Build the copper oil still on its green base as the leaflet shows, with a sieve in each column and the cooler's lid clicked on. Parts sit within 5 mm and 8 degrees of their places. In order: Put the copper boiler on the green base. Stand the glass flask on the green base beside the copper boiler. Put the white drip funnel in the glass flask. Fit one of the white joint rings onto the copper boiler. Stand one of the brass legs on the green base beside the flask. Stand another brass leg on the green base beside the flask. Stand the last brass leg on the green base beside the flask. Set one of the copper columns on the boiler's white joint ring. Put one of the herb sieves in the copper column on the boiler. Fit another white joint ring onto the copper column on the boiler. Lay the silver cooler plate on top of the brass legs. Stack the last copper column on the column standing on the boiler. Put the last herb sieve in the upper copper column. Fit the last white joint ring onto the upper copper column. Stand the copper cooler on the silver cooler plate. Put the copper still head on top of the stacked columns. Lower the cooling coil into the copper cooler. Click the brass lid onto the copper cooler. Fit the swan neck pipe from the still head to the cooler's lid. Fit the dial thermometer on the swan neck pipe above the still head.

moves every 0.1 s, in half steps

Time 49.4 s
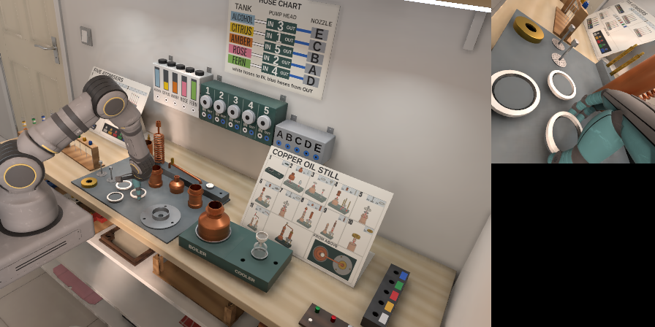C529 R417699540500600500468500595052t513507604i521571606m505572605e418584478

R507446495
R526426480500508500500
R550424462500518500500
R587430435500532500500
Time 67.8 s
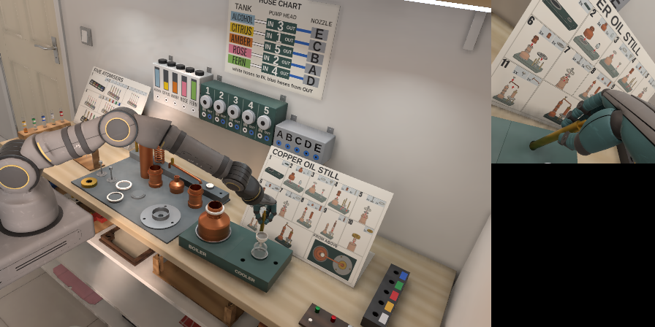C529 R527671476502600500588498548004t513532604i520550605m505546605e432596460

R499512501
R499514501
R499514501t500510497i498492497
R500514500
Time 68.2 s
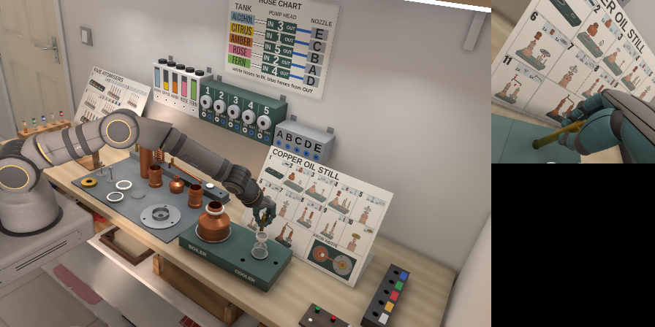C529 R527673476502600500588498548004t513532604i520550605m505546605e432597460

R500512500
R500508500
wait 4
R499502501
hold
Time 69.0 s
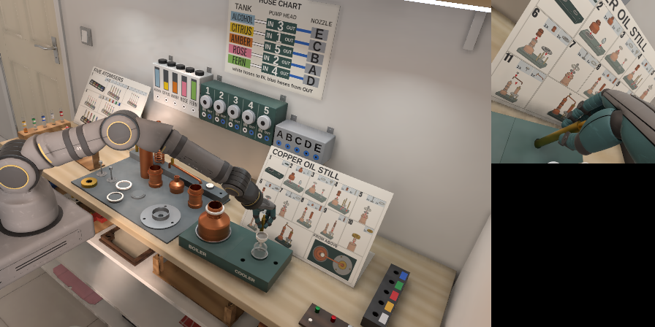C529 R527675476502600500588498548004t512532605i519550605m505546605e433598460

hold
R499502501
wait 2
Rt501508497i499494498m500498499
Rt500503499i500498499m500499499
Rt500499500i500501500m500501500
Rt500499500i500501500m500502500
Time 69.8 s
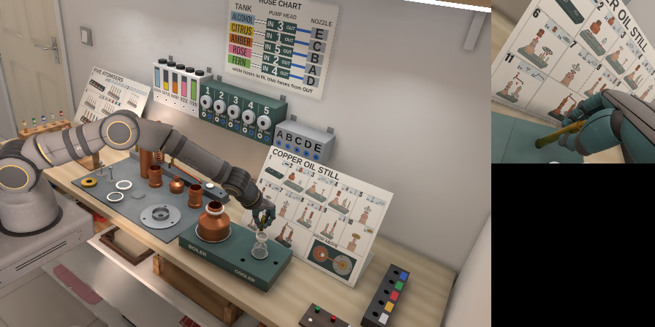C529 R527675476502600500588498548006t512531605i520551605m505547605e433597460

Rt500498500i500502500m500502500
Rt500498500i500502500m500503500
Rt500493500i500506500m500507500
Rt500490500i500509500m500510500
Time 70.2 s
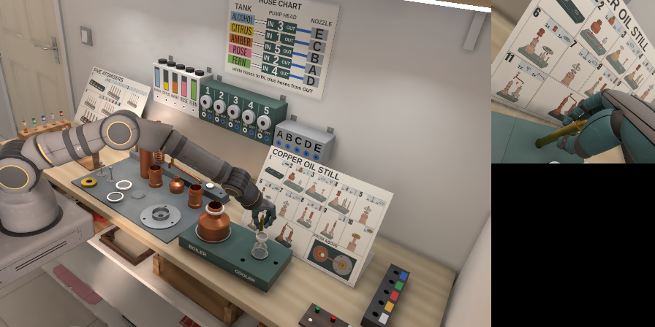C529 R527675476502600500588498548015t512526605i520555605m505552605e433598460

Ri500506500
Rt501495500i500502500
Rm501502501
hold
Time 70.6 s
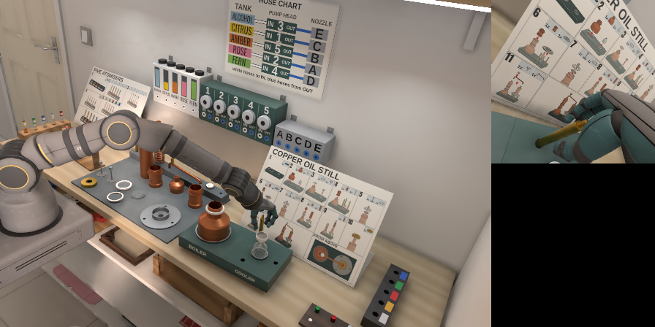C529 R527675476502600500588498548026t513520605i520559605m505558605e433597460

hold
hold
hold
hold
R499470501t500499500i500501500m500501500
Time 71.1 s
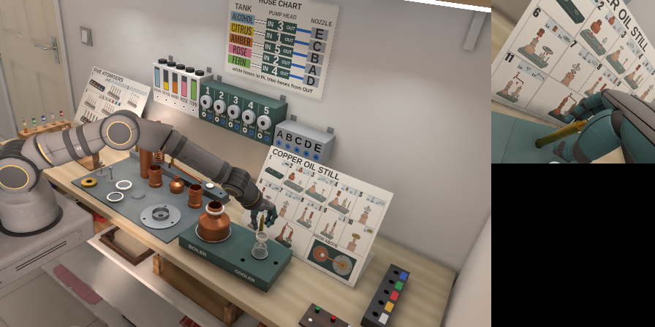C529 R527675476502600500588498548027t513520605i520558605m506559606e433597460

R496436502
R488398508500498500500e471446515
R477378514500496500500
R455390527500494500500
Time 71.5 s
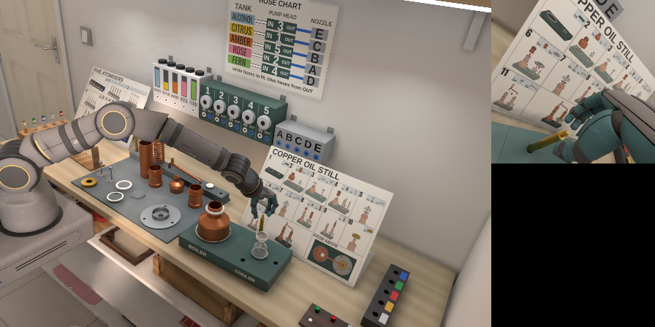C529 R526663477502600500587498549028t513519605i520559605m506559606e429591462

R434418541500490500500
R404464560500486500500
R381498577500482500500
R362518589500480503500
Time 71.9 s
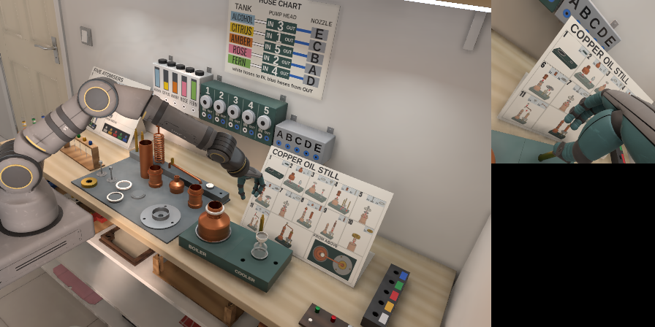C529 R515653483503600501584497553028t513519605i520559605m506559606e419577464

R351522595499478501500
R346514601499478501500
R345504606499476501500
R346492607499476501500
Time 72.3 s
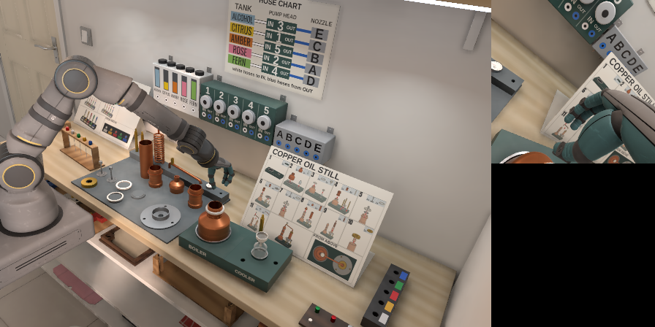C529 R489656500503600501577497564028t513519605i520559605m506559606e407567464

R351486608499476504500
R352480610500476503500
R355476612500478503500
R358474615499478501500
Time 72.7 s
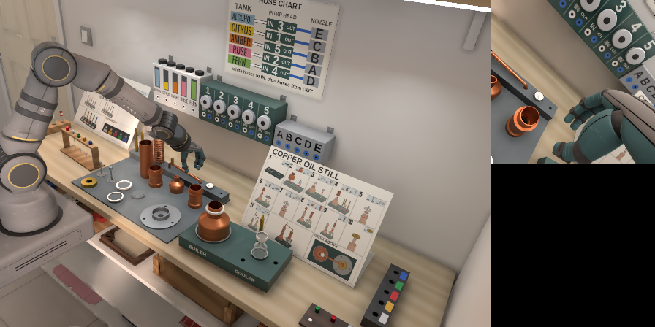C529 R466653518502600501568498573028t513519605i520559605m506559606e394561464

R358472618499478501500
R363474622499476501500
R366476624500476503500
R369478630500476503500
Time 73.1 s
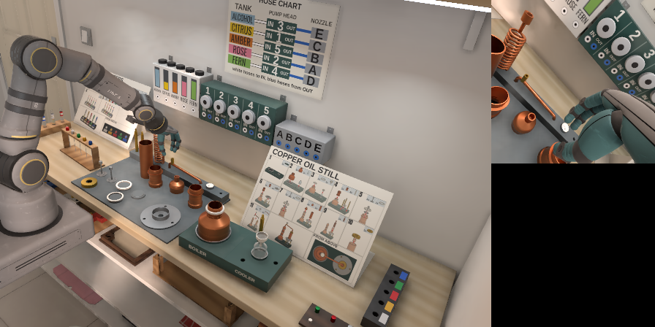C529 R444649537502600500558499581028t513519605i520559605m506559606e385560467

R372480632501478501500
R377484639500478500500e455520559
R383488645500478500500e457528569
R390494651501478501500e464540583
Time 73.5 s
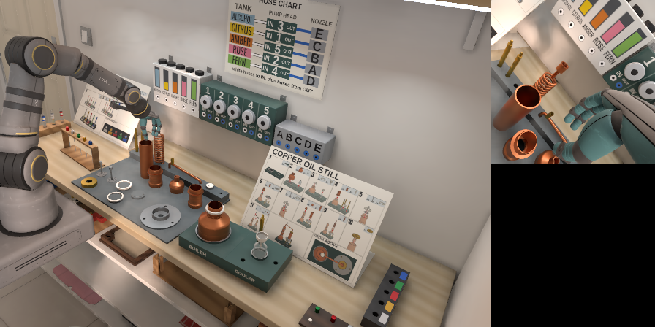C529 R424647558501600500548500588028t513519605i520559605m506559606e378562476

R400502655501476501500e473554591
R413514661501476501500
R429528664501476501500
R450548662501478501500
